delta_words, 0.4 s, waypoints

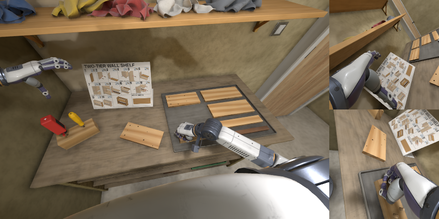R 99 629 282, 0 100 0, -82 0 58, 0, tips 18 36 105, 19 55 107, 6 43 71, -10 40 64, -22 39 58. L -427 316 386, 40 84 36, -63 54 -57, 96, tips 15 31 112, 21 -124 112, 4 -124 113, -13 -125 109, -29 -121 88. Base. Head -14 52. Camera 663, 0 79 61, 100 0 0

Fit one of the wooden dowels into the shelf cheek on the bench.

R up 18 tipaway 0 open 1t500503499i500496499m500500495r500500495l500500497 L down 1 tipaway 0t499501500m500499499l500500500 B500501500 E501500
